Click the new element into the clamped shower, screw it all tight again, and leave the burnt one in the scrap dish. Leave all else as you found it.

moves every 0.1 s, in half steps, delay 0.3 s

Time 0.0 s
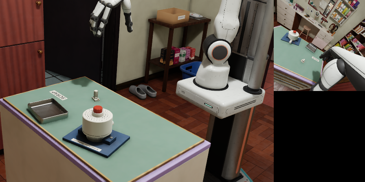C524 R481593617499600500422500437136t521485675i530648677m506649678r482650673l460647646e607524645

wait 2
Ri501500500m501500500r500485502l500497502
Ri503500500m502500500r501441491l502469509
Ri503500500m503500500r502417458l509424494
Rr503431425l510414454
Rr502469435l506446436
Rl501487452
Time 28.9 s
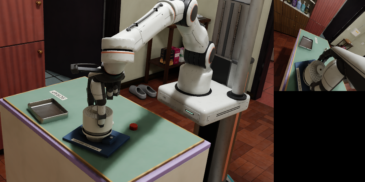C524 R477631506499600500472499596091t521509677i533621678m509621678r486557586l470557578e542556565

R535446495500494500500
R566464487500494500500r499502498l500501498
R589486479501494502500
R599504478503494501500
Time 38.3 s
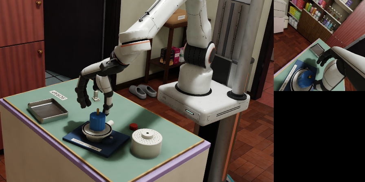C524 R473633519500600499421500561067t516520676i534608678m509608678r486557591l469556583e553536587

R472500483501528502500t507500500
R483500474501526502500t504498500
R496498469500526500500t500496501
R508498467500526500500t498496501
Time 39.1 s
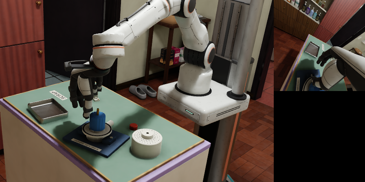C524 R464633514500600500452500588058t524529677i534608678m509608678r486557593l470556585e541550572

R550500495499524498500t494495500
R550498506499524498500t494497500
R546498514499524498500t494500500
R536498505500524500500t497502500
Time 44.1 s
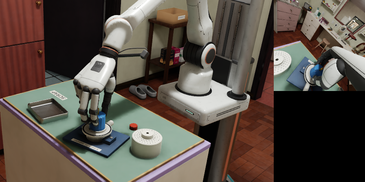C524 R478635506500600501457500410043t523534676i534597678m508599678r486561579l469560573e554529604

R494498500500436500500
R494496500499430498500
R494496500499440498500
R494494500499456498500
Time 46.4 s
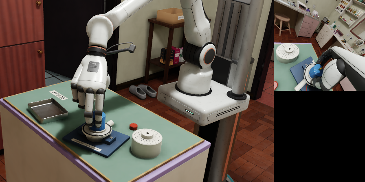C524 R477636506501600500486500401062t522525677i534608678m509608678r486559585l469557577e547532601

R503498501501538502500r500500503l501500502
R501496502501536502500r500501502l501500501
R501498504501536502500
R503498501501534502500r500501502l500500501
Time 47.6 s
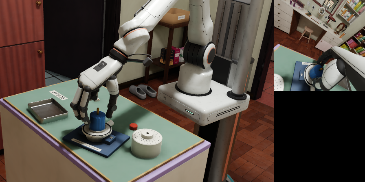C524 R477635506501600499413500451062t521525677i534608678m509608678r486557593l470556585e559528603

R499498503503574503500
R500500500503562503500
R501500502503540501500
R500500504502520499500
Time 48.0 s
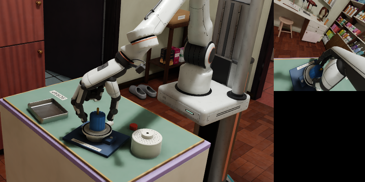C524 R477635506501600499400501496062t521525677i534608678m509608678r486557593l470556585e558530597

R500498504502508499500
hold
hold
R503498503t500504500i500496500m500497500
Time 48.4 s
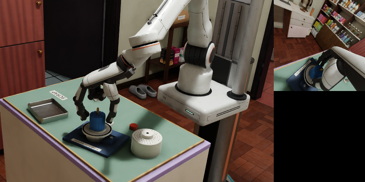C524 R477635506500600499403500522062t521525677i534608678m509608678r486557593l470556585e556534589

Rt500505500i500494500m500495500
R503498503t500505500m500495500
Rt500505500i500494500m500495500
Rt500504500i500494500m500495500
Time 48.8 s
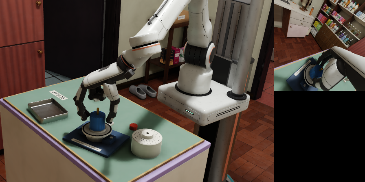C524 R477635506500600500403500523061t522525677i534607678m509607678r486557593l470556585e556534589

Rt500504500i500494500m500495500
Rt499500500i500498500m500499500
Rt500510498i499495499m500496499r499501499l500500498
Rt501521495i499490497m500492497r500500496l501500496
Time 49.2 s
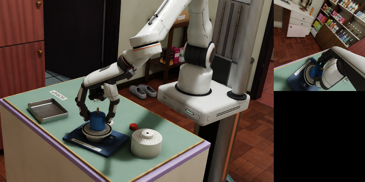C524 R477635506500600500403500523048t522531677i534600678m509601678r486557593l470556585e556534589

R501498502500496500500t502529492i498486496m500487495r500500496l501501496
R501498504500478500500t502527493r500500496l501501496
R500496504500454500500t502528493i498485497m500487496r500500496l501501496
R500496504500434500500r500500496
R501496504497422499500r500501496l500501497
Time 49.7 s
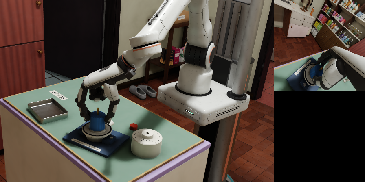C524 R477636506500600500402500519044t521533676i534598678m509599677r486557590l470556581e556534589

R501498504497430499500i498485496r500501496l500501497
R500498504497446499500
R501498504497452499500r499501496l500501497
R500498504497456499500
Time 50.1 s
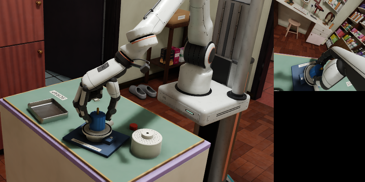C524 R478635506500600501403500475044t522533676i534598678m509599678r486557585l470557577e559530599

R500498504497462499500
R500498504497464499500r500502499l500501499
R501498504497466499500
R499498503499466498500
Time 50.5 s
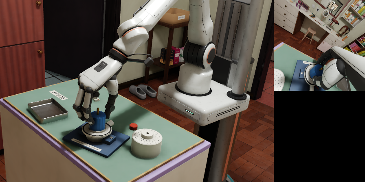C524 R477635506500600501422500437044t522533676i534598678m509599678r486558581l469559573e558528604

R499498503499466498500r499502499
R501498502497464499500
R501496502497462499500
R499496503499460498500
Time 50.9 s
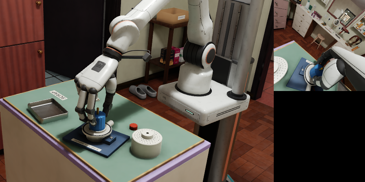C524 R477635506500600501441501419044t522533676i534598678m509599678r486560580l469560572e557528605

R499498503499460498500
R501498502497456499500
R501498502497446499500
R501498502499438498500
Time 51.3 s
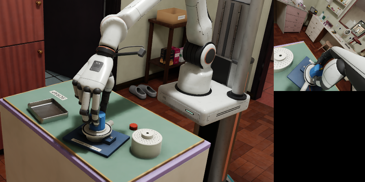C524 R477635506499600501468501405044t522533676i534598678m509599678r485561579l469560572e553529604

R499496503499444496500
R501494502499456496500
R501494502499470498500
R501494502501484497500
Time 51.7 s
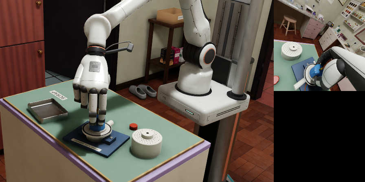C524 R477635506498600500509500400044t522533676i534598678m509599678r485561579l469560572e545533600

R501494502501492497500
R501494502
hold
hold
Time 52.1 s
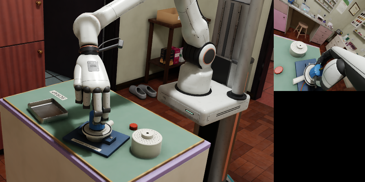C524 R477634506499600500528500404044t522533676i534598678m509599678r485561579l469560572e540536597

hold
Rt503528493m499487496
hold
R503498501
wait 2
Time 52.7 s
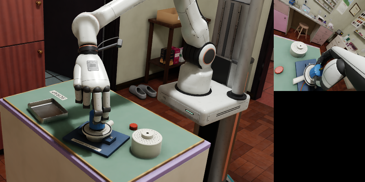C524 R477634506500600500529500404044t522533677i534598678m509598678r485561579l469560572e539537597

R501478502500508500500
R501456502500514500500t502525494i498486497m500489497
R501442508498520501500t502524495i498487497
R503446518500524500500t502522495i498488497m500490497
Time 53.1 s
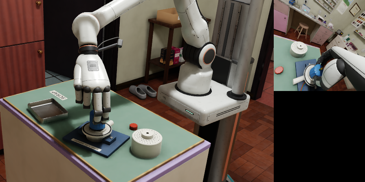C524 R477634506500600500529500404044t522533677i534598678m508598678r485561579l469560572e539537597

R505460545500528500500
R506478573501532502500t502521495i499488497
R507498592500536500500i499489497m500491497
R509516598500536500500t501520495
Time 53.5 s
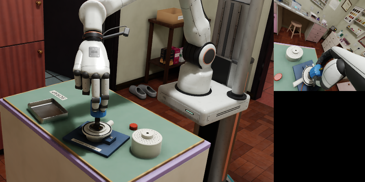C524 R478622509500600500512500401044t522533677i534598678m508598678r485561579l469560572e545532602

R509534598502536499500
R508546589503536501500t501520496
R507564566503536501500
R506578541503536501500
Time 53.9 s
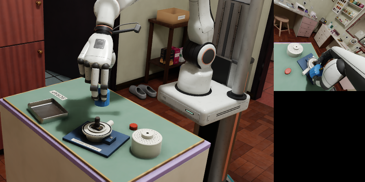C524 R479624528500600499484499401044t522533677i534598678m509598678r485561579l469560572e559526614

R501580519503530501500t501520496i498490498
R500570506503524501500
R501548502503516501500
R502526499501508502500
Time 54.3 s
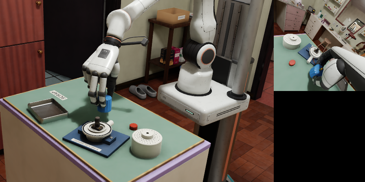C524 R480639541500600499457499410044t522533677i534598678m509598678r485561579l469560572e566524620

R502510499501504502500
hold
hold
hold
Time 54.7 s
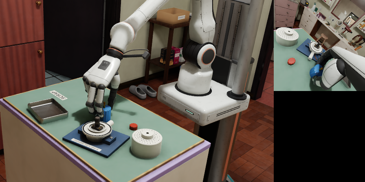C524 R480648541500600500448500415044t522533677i534598678m509598678r485561579l469560572e564525618

R500502500t500510498i499495499m500496499
R500500500t501500500i500499500m500499500
R500498500t500499500i500501500m500501500
R503492501t500499500i500502500m500502500
R503476501t500499500i500503500m500503500
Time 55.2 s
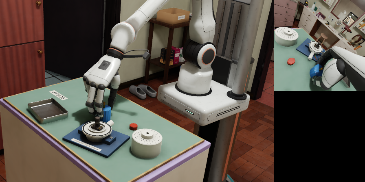C524 R480648541500600500447500415045t522532677i533598678m509599678r485561579l469560572e564525618

R501456502t500498500i500503500m500503500
R498440501t499494500i500507500m500506500r500498505l501497503
R500436500t499496500i500505500l500498504
R501452502r500497509l501497508
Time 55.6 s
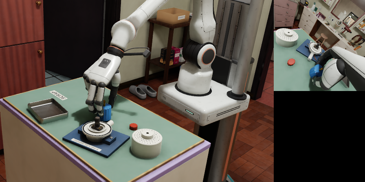C524 R480644541500600500447500415050t522530677i534601678m509601678r485561579l469560572e565525619

R501472502r500499506l501499505
R500490500r500500505
Rr500500503l501500502
Rr500500503l500500502
